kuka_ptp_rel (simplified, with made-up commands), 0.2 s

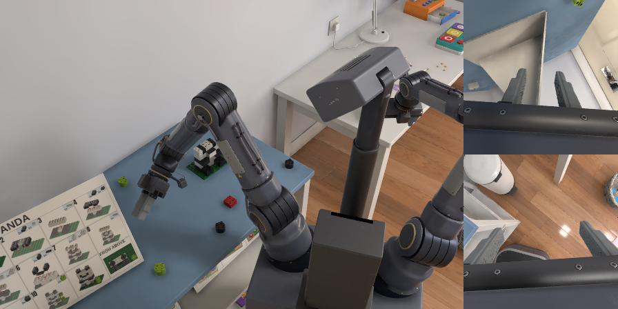R joints -11 21 16 96 -32 53 20, 509 -82 219, 36 13 -92, 33 -95 -1, 110. L joints 53 14 -18 111 -68 69 -74, -5 597 122, -82 22 -52, -50 -71 49, 40. Torso joints 412. Base. Camera -766 27 1193, 69 24 -68, 30 -95 -3

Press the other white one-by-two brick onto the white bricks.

R: PTP_REL {A1 -0.01, A2 -0.04, A3 0.02, A4 -0.05, A5 0.03, A6 0.08, A7 -0.03}
L: PTP_REL {A1 3.29, A2 0.85, A3 2.16, A4 0.33, A5 -2.02, A6 -0.40, A7 0.86}
